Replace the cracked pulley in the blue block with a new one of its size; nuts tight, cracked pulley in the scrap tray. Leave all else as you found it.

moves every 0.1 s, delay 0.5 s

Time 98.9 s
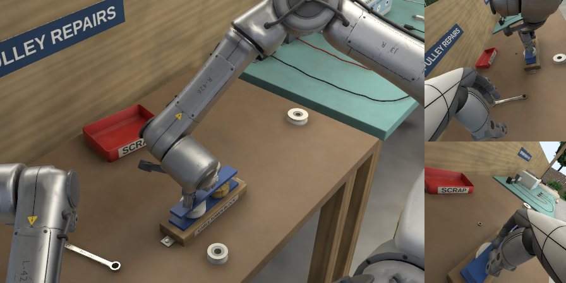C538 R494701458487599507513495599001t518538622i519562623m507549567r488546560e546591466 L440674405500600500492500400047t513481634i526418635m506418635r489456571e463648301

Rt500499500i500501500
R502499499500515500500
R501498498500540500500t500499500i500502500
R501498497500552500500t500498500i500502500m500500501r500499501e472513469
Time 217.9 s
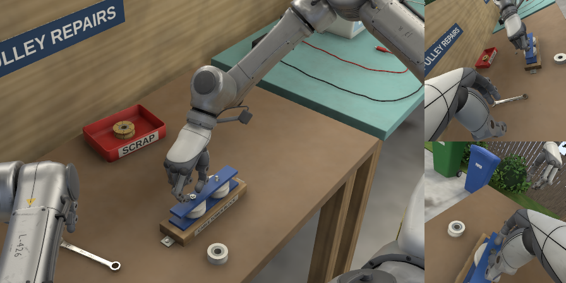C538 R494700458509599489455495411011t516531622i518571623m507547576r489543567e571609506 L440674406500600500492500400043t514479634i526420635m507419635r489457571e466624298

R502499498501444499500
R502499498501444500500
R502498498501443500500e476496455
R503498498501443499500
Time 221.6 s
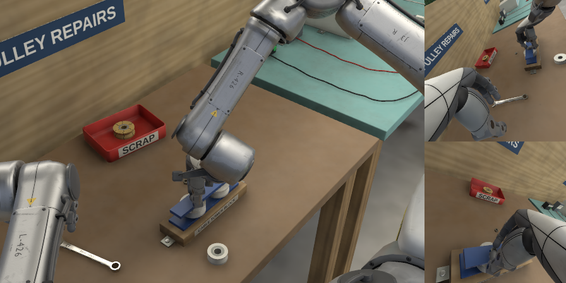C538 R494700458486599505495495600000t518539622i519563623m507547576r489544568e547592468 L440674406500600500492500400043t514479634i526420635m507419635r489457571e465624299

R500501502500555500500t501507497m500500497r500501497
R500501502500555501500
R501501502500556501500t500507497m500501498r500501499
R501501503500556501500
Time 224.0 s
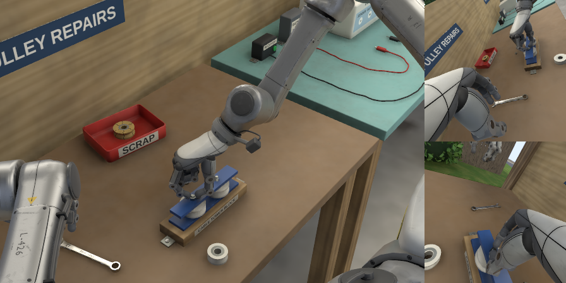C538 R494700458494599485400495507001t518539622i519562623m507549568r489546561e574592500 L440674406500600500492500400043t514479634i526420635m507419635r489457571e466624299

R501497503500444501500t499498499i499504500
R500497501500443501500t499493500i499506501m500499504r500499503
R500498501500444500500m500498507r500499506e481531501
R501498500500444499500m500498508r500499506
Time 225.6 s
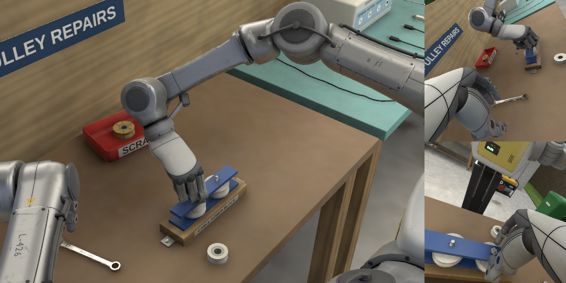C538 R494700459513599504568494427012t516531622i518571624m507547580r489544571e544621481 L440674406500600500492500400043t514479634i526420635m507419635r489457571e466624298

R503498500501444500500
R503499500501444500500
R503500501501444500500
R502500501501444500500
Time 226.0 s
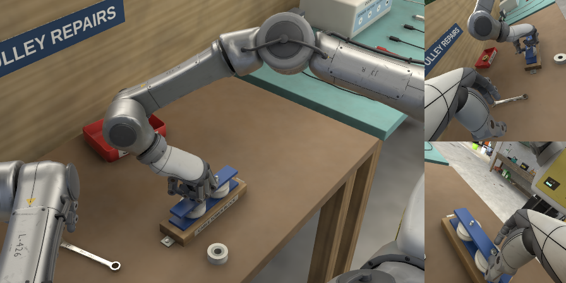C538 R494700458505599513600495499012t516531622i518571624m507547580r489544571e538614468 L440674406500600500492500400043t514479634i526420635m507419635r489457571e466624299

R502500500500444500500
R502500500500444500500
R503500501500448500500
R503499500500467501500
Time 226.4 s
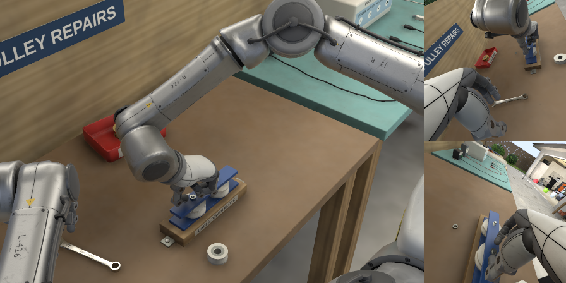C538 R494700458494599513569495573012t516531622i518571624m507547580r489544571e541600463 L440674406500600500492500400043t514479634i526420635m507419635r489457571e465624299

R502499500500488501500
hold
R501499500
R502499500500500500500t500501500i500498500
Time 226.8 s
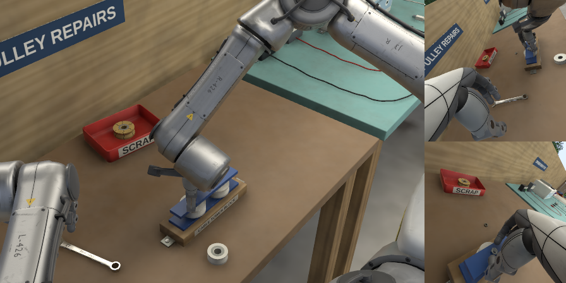C538 R494701458487599504494495600012t516531622i518571624m507547580r489544571e549589468 L440674406500600500492500400043t514479634i526420635m507419635r489457571e465625299

Rt501504500i501495500
hold
Rt500504500i500495500
Rt501504500i500495500
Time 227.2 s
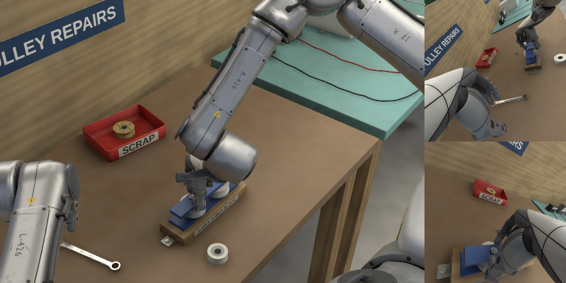C538 R494701458486599502475495597012t516531622i518571624m507547580r489544571e550587469 L440674406500600500492500400043t514479634i526420635m507419635r489457571e465625299

Rt501504500i500495500
Rt501504501i500499500
Rt499500500i500498499
Rt500502499i501495498m500500499r500500499
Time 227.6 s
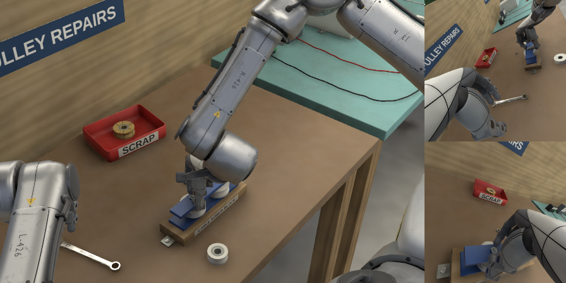C538 R494701458486599501475495597006t517534622i519566624m507547580r489544571e550587469 L440674406500600500492500400043t514479634i526420635m507419635r489457571e465624299

Rt500503498i501494497m500500497r500500497
R501499500500504500500t500504499i501494498m500500496
R501499500500522500500r500500497
R501500499500541500500t500504499i501494498m500500497r500500497
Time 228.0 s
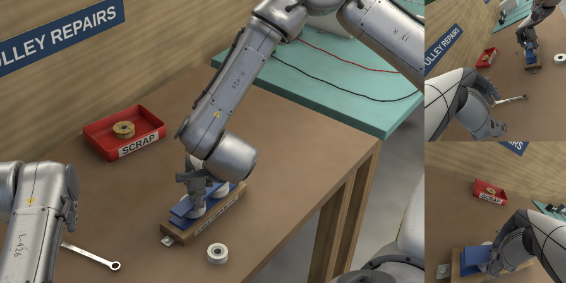C538 R494701458486599502475495597000t518538622i519563624m507547579r489544571e551587469 L440674406500600500492500400043t514479634i526420635m507419635r489457571e465625299

R500500499500552500500t500506498i501493497m500500497r500500497
R499501499500554500500t500507498m500500497r500501497e479532488
R499501499500554500500i501492496m500500497r500501497
R499501500500554500500
R499501501500554501500t501507498m500500497r500501497
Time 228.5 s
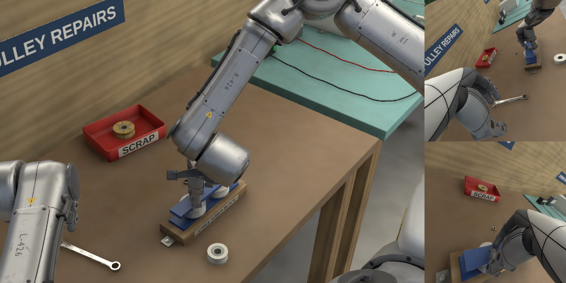C538 R494701458487599506505495600000t518538622i519561624m507547575r489544567e547591466 L440674406500600500492500400043t514479634i526420635m507419635r489457571e466625299

R500501501500554501500
R500501502500554501500
R500501502500554500500t501507497m500501498r500501499
R500501502500554500500e504529521
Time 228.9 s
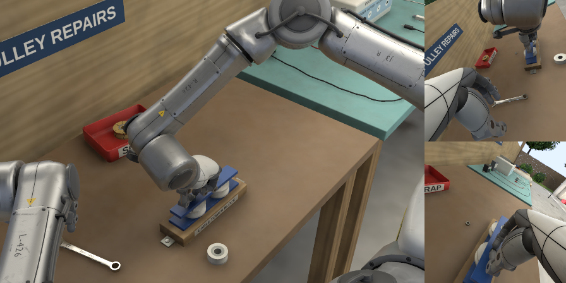C538 R494701458496599514574494567000t518539622i519562624m507547571r489545563e540604464 L440674406500600500492500400043t514479634i526420635m507419635r489457571e465624299

R500501503500554501500
R501501503500554501500
R501501503500554501500
R502501503499555501500e529498543
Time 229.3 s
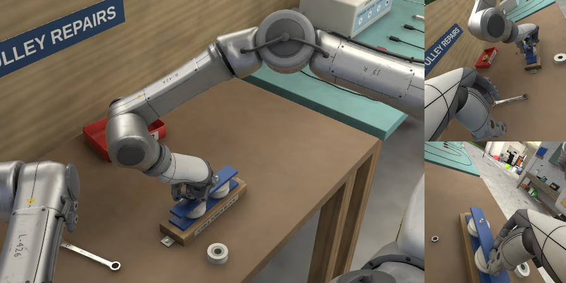C538 R494701458507599514600494495000t518539622i519562624m507547569r489546561e538618470 L440674406500600500492500400043t514479634i526420635m507419635r489457571e465624299

R502501503499555501500
R503501503500555500500
R503501503500555500500
R503501503499554501500
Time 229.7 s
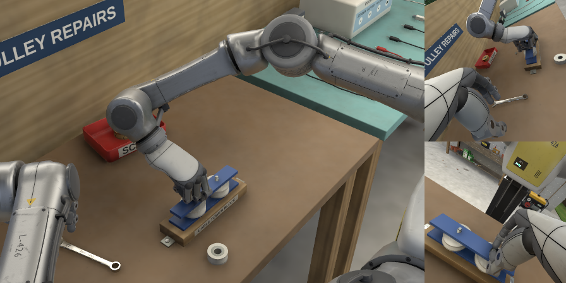C538 R494701458514599506567495426000t518539622i519562624m507548568r489547560e545623484 L440674406500600500492500400043t514479634i526420635m507419635r489457571e466624299

R504501503499554501500
R504500502499555501500
R504500501499555501500
R504500501499554501500
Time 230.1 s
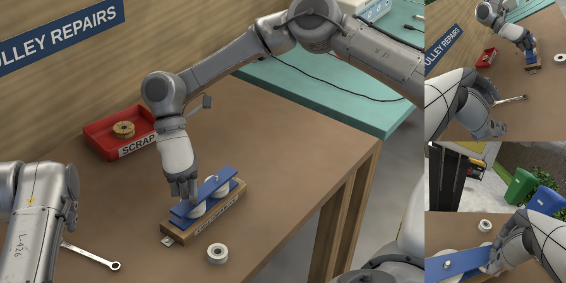C538 R494701458514599495494496400000t518539622i519562624m507548568r489547560e561617501 L440674406500600500492500400043t514479634i526420635m507419635r489457571e466624298

R504500500500552500500
R504500500500542500500
R504500499500531500500
R503500499500525500500
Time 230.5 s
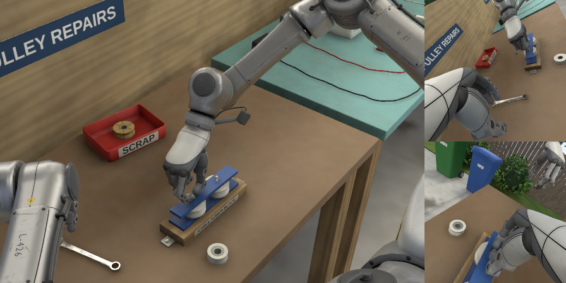C538 R494701458505599486425495434000t518539622i519562624m507548568r489547560e578608511 L440674406500600500492500400043t514479634i526420635m507419635r489457571e466624298

R503500499501524500500
R503500499501524500500e488494488
R503500499501522500500t500505498i501494497e491502495
R503500500500514500500t500502499i500498499
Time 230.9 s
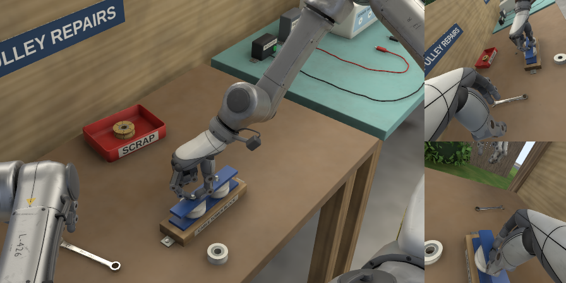C538 R494701458496599485401495490000t518539622i519562624m507548568r489547560e578596505 L440674406500600500492500400043t514479634i526420635m507419635r489457571e466624298

Rt500499500i500501500
hold
Rt500498500i500501500
R502500500i500501500
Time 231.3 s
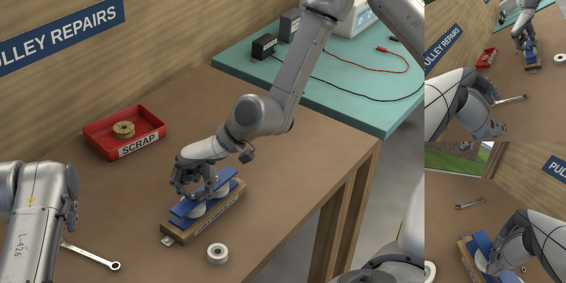C538 R494701458492599488403495523000t518539622i519562624m507548568r489547560e574592500 L440674406500600500492500400043t514479634i526420635m507419635r489457571e466624299

Rt499497500i499504500
Rt499494500i499509500m500499504r500499503
Rt499494500i499509500m500498507r500499506
Ri499504500m500498508r500499506
Rm500500507r500499506
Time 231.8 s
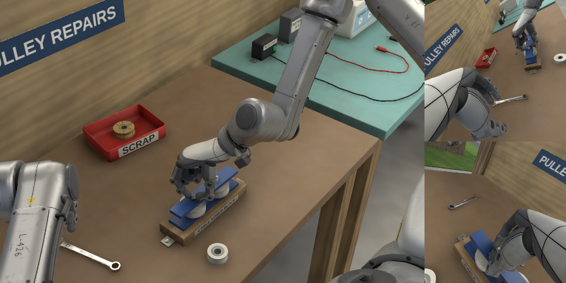C538 R494701458491599488404495528002t518537622i519563624m507548568r489547560e573592500 L440674406500600500492500400043t514479634i526420635m507419635r489457571e466624299

Ri500499500m499501505r500498505
hold
Rm500501502r500499502
hold
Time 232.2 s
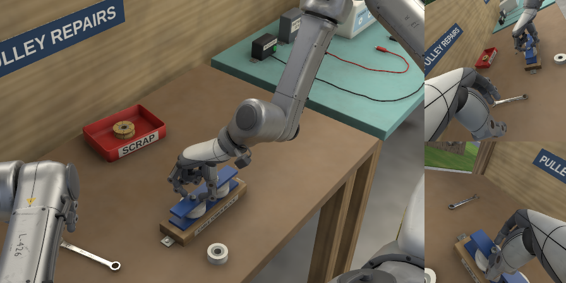C538 R494701458491599488404495528012t517531622i518572624m507546574r489545566e573593500 L440674406500600500492500400043t514479634i526420635m507419635r489457571e466624299

R501498500m500500501
R501490500e504497501
R501481501500498500500e510494503
R501480504500486500500e518495510
R500484507500471501500e521501514
R498491509500457501500
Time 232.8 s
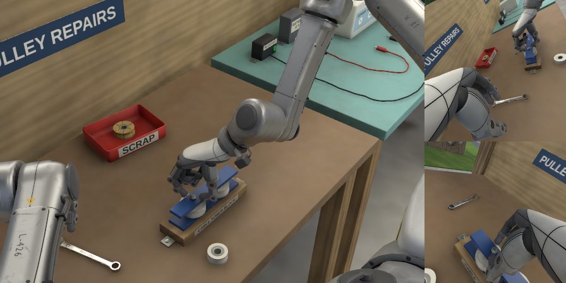C538 R494701458491599488404495528013t516531622i518572624m507547580r489543571e573592500 L440674406500600500492500400043t514479634i526420635m507419635r489457571e466624299

R498496510500448500500
R498498511500444500500
R499499511499442500500e481530504
R499500511499442499500e468533496
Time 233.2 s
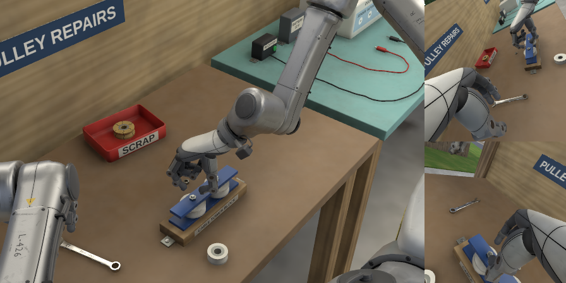C538 R494695459493599488401495514012t516531622i518571624m507547580r489543571e580590503 L440674406500600500492500400043t514479634i526420635m507419635r489457571e466624299

R499500511500443499500
R499500510500443499500
R500500509500442499500
R500500509501443499500
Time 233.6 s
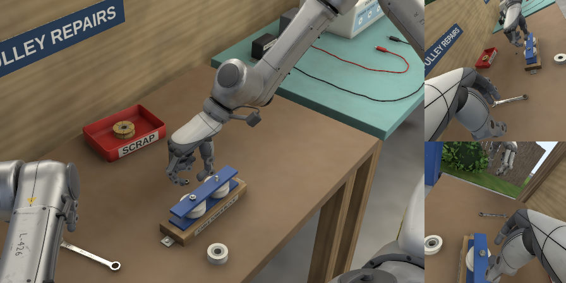C538 R493693463502599487418494443012t516531622i518571624m507547580r489543571e579598507 L440674406500600500492500400043t514479634i526420635m507419635r489457571e466624298

R500500509501443499500
R500500509501443498500
R500499508501442498500
R501499508502442499500
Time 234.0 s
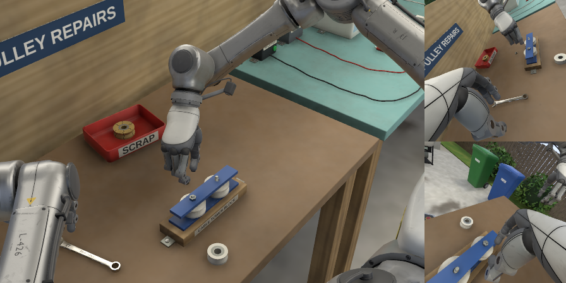C538 R492693468512599493487494401012t516531622i518571624m507547580r489543571e562611500 L440674406500600500492500400043t514479634i526420635m507419635r489457571e466624298

R502499508502443499500
R502498509502443499500e487482468
R502499510502442499500e496475479
R501499511502442500500e503471489
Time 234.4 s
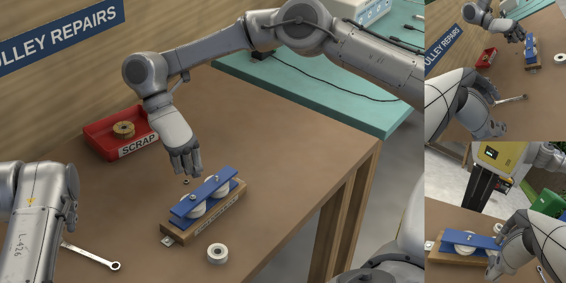C538 R492693472513599503564494424012t516531622i518571624m507547580r489543571e545621483 L440674406500600500492500400043t514479634i526420635m507419635r489457571e466624298

R501498511501443500500e508467495
R501498511501443500500e513463498
R501499510501442500500
R501500510501442500500
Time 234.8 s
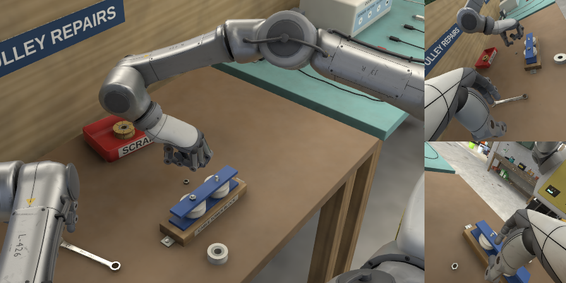C538 R491693476506599512600495496012t516531622i518571624m507547580r489543571e541613472 L440674406500600500491500400043t514479634i526420635m507419635r489457571e466624299

R501500510501443500500
R501501509500443500500
R501502508500443500500e531481526
R500503508500443501500e533487530
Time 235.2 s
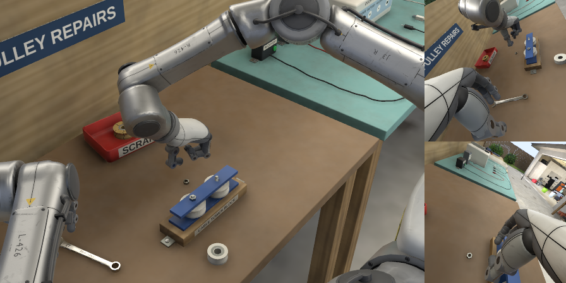C538 R490693481494599513570495571012t516531622i518571624m507547580r489543571e547597472 L440674406500600500492500400043t514479634i526420635m507419635r489457571e466624299

R501506508500446501500e532496533
R501519509500464501500
R500531510500483501500
R499531507
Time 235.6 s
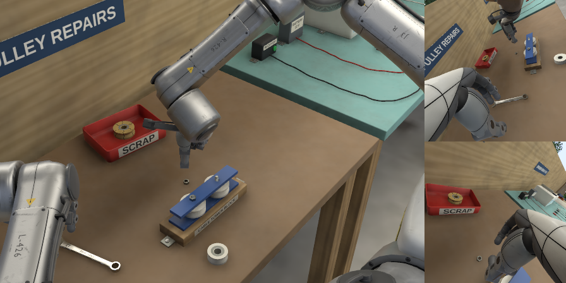C538 R490694484487599504494495600012t516531622i518571624m507547580r489543571e559586481 L440674406500600500492500400043t514479634i526420635m507419635r489457571e465624299

R501522503
R502510500
hold
hold
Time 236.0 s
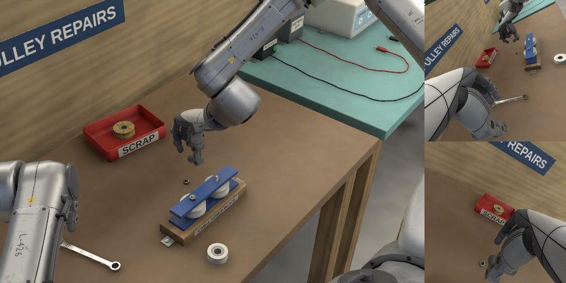C538 R489700488487599496436495577012t516531622i518571624m507547580r489543571e567588492 L440674406500600500492500400043t514479634i526420635m507419635r489457571e466624298

hold
R501508501500503500500
R502515501500505500500
R502517500500506500500
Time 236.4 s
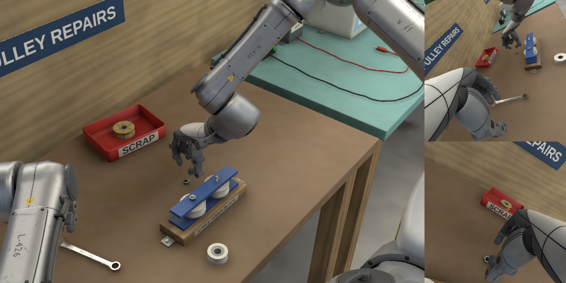C538 R489708489486599495435495576012t516531622i518571624m507547580r489543571e565593493 L440674406500600500492500400043t514479634i526420635m507419635r489457571e466624298

R502514500500505500500
R502511500500503500500
R502508500
R502506500
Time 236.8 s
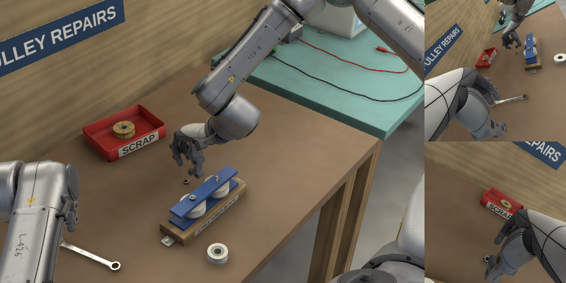C538 R489710489486599496437495577012t516531622i518571624m507547580r489543571e563596493 L440674406500600500492500400043t514479634i526420635m507419635r489457571e466624298

R501505500t500501501i500498500
R501503500t501504501i501495500
Rt501505500i501495500
Rt501506500i501495500
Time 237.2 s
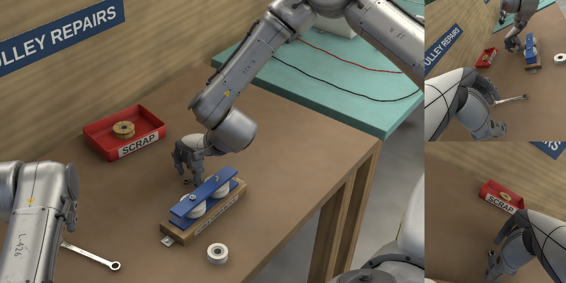C538 R489716489486599496441495581012t516531622i518571624m507547580r489543571e560600493 L440674406500600500492500400043t514479634i526420635m507419635r489457571e466624298

Rt501506500i500495500
Rt501505500i500495500
Rt500502499i500498499
Rt501504498i501495497m500500499r500500499
